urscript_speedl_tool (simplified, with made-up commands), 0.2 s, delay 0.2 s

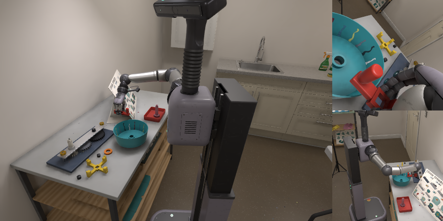R -257 544 977, 1 100 0, -33 0 -94, 23, tips 12 21 104, 19 57 105, 5 57 105, -8 35 47. Base. Camera 688, 2 47 88, 100 -3 0

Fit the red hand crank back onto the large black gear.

speedl(in_tool([-0.148, 0.168, -0.032, 0.05, 0.01, 0.03]), a=5)
rq_move(228)
set_thumb([0.000, 0.000, 0.000])
set_index([0.000, 0.000, 0.000])
set_middle([0.000, 0.000, 0.000])
set_ring([0.000, 0.000, 0.000])
set_base([0.000, 0.000, 0.00])
